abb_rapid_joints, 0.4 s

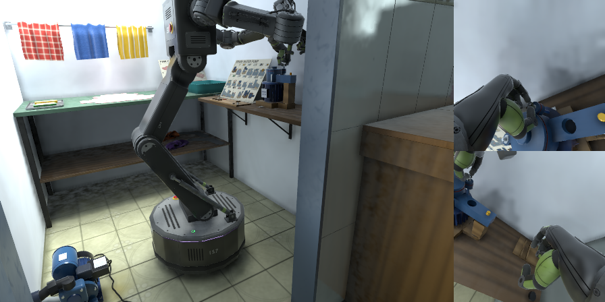R joints 62 50 -53 123 52 -90 52, 473 -185 1036, 0 0 -100, 99 13 0, 23, tips 17 21 106, 17 73 107, 6 44 74, -10 40 66, -21 39 60. L joints 75 21 -76 89 37 -94 80, 582 85 979, 2 4 -100, -95 -32 -3, 2, tips 18 -33 106, 18 -58 108, 6 -43 69, -10 -41 61, -22 -40 55. Torso joints 455. Base. Camera -329 -1296 1027, 35 88 -32, 93 -38 -3
T_ROB_R: MoveAbsJ [62.4,50.1,-52.6,122.8,52.0,-90.1,51.6], vmax, fine, tool0;
T_ROB_R: g_MoveTo 23.0;
T_ROB_R: Set_thumb [16.8,20.5,106.1];
T_ROB_R: Set_index [16.9,73.2,107.3];
T_ROB_R: Set_middle [6.2,43.9,74.3];
T_ROB_R: Set_ring [-9.7,40.0,65.8];
T_ROB_R: Set_little [-20.9,39.2,59.7];
T_ROB_L: MoveAbsJ [74.9,21.0,-76.5,89.3,36.5,-93.9,79.9], vmax, fine, tool0;
T_ROB_L: g_MoveTo 2.3;
T_ROB_L: Set_thumb [17.9,-33.3,106.4];
T_ROB_L: Set_index [18.4,-58.0,108.1];
T_ROB_L: Set_middle [6.1,-43.2,68.7];
T_ROB_L: Set_ring [-10.0,-40.8,61.1];
T_ROB_L: Set_little [-21.7,-40.3,55.4];
Set_torso [455.2];
Set_base [0.0,0.0,0.0];

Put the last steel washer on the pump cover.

T_ROB_R: MoveAbsJ [62.3,50.1,-52.7,122.8,51.9,-90.0,51.6], vmax, fine, tool0;
T_ROB_R: g_MoveTo 23.6;
T_ROB_R: Set_thumb [16.8,20.5,106.2];
T_ROB_R: Set_index [16.6,74.0,107.6];
T_ROB_R: Set_middle [6.2,43.9,74.4];
T_ROB_R: Set_ring [-9.7,39.9,65.6];
T_ROB_R: Set_little [-20.6,39.2,59.9];
T_ROB_L: MoveAbsJ [74.6,20.9,-78.5,89.3,35.3,-92.9,81.2], vmax, fine, tool0;
T_ROB_L: g_MoveTo 0.0;
T_ROB_L: Set_thumb [17.4,-35.5,105.2];
T_ROB_L: Set_index [18.6,-54.8,106.2];
T_ROB_L: Set_middle [6.0,-43.2,68.6];
T_ROB_L: Set_ring [-10.1,-41.0,61.2];
T_ROB_L: Set_little [-21.4,-40.3,55.4];
